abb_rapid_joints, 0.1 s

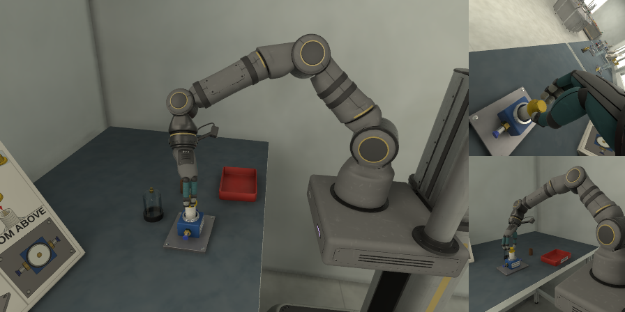R joints 20 41 34 84 17 66 -104, 490 127 958, 1 0 -100, -24 97 0, 26, tips 13 20 105, 17 59 105, 4 59 105. Torso joints 560. Base. Camera 362 699 1371, 5 -89 -46, -100 -8 5
MoveAbsJ [20.5,40.6,33.8,83.9,16.9,65.7,-104.2], vmax, fine, tool0;
g_MoveTo 26.4;
Set_thumb [13.0,19.7,104.6];
Set_index [17.2,58.7,105.3];
Set_middle [3.8,58.7,105.4];
Set_torso [559.8];
Set_base [0.0,0.0,0.0];

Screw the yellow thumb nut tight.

MoveAbsJ [13.9,51.8,35.0,66.0,5.6,86.8,-118.7], vmax, fine, tool0;
g_MoveTo 16.0;
Set_thumb [13.0,25.5,104.6];
Set_index [18.2,53.9,105.3];
Set_middle [3.7,53.8,105.4];
